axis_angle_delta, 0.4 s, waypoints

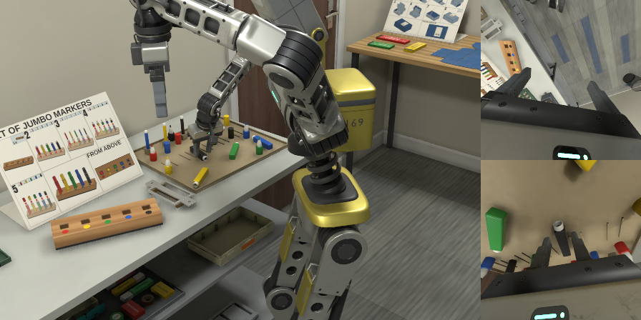R 285 -445 37, 14 -32 -94, 91 41 0, 39. L 390 259 517, 0 0 -100, 0 100 0, 110. Base. Camera 364 1323 935, -10 -88 -47, -99 14 -4

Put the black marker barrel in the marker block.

right position: 0.2 -0.6 -1.9; rotation: 0.45 -0.80 -0.40 0.1
left position: 0.0 0.0 0.0
base: 0.0 0.0 0.0
